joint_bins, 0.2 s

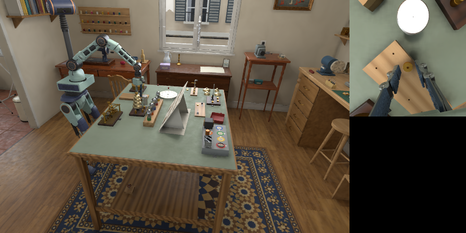R joints -3 48 5 86 -5 46 33, 591 61 51, -1 0 -100, -40 -92 0, 39. Torso joints 421. Base. Camera 1183 -1716 890, -12 86 -50, 99 15 2

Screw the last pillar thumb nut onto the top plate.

128 129 128 128 128 127 128 72 128 128 128 128
